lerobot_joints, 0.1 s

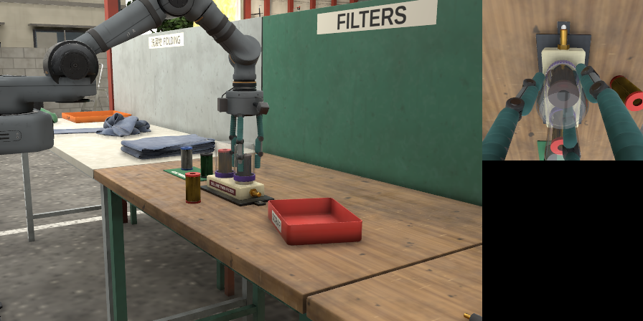R joints 26 -23 50 81 -15 57 -152, 641 -98 97, 0 0 -100, -73 -68 0, 57. Torso joints 843. Camera -85 -1258 357, 52 84 -18, 85 -53 0
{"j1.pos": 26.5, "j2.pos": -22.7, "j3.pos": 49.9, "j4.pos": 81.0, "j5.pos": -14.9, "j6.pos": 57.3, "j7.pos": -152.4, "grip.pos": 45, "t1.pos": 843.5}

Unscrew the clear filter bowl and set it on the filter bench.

{"j1.pos": 26.5, "j2.pos": -22.7, "j3.pos": 49.8, "j4.pos": 81.2, "j5.pos": -15.0, "j6.pos": 57.4, "j7.pos": -152.4, "grip.pos": 36, "t1.pos": 843.4}
